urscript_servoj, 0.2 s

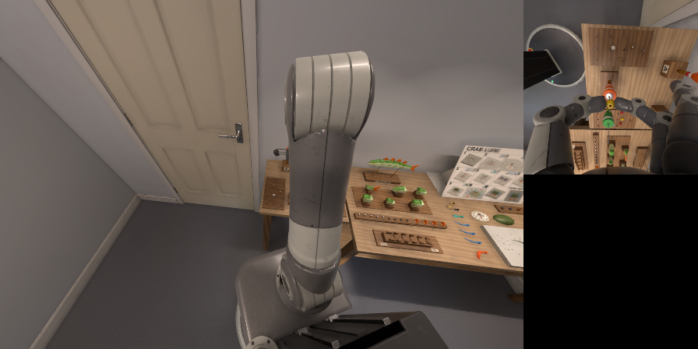R joints -3 17 -27 120 -2 52 -21, 480 -164 227, 2 0 -100, 91 -41 2, 11, tips 0 -19 157, 30 105 171, 0 15 160, -30 106 171. Torso joints 826. Camera 14 134 870, 61 -18 -77, -29 -96 0
servoj([-0.0449, 0.2948, -0.4721, 2.0937, -0.0389, 0.9017, -0.3595])
rq_move(237)
set_thumb([0.000, -0.019, 0.157])
set_index([0.030, 0.105, 0.171])
set_middle([0.000, 0.015, 0.160])
set_ring([-0.030, 0.106, 0.171])
set_torso([0.826])

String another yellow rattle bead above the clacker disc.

servoj([-0.0039, 0.3045, -0.4919, 2.0945, -0.0290, 0.8947, -0.3707])
rq_move(255)
set_thumb([0.000, -0.018, 0.157])
set_middle([0.000, 0.012, 0.158])
